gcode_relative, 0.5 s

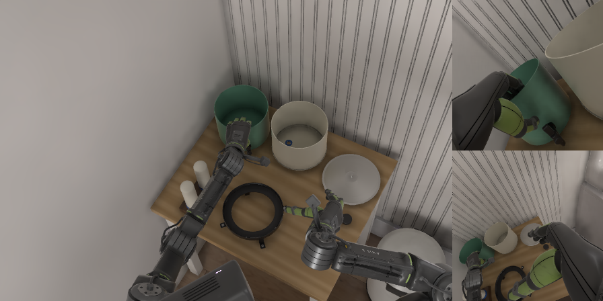R 414 -64 444, 41 68 -61, 71 -66 -24, 96, tips 15 -12 123, 21 106 124, 4 106 125, -13 107 122, -28 104 102. L 739 247 103, 44 11 -89, -87 -17 -46, 31, tips 15 -24 124, 21 -70 125, 4 -70 125, -12 -71 122, -27 -73 109. Base. Camera -187 -221 1771, 44 26 -86, 36 -93 -10

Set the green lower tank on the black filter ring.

T2 G91 G1 X0.0 Y0.0 Z0.0 A0.0 B0.0 C0.0 S21.2
T2 M100 (thumb) 0.0 -5.7 0.0
T2 M100 (index) 0.0 5.2 0.0
T2 M100 (middle) 0.0 6.8 0.1
T2 M100 (ring) 0.0 9.3 0.0
T2 M100 (little) -0.2 7.7 0.0
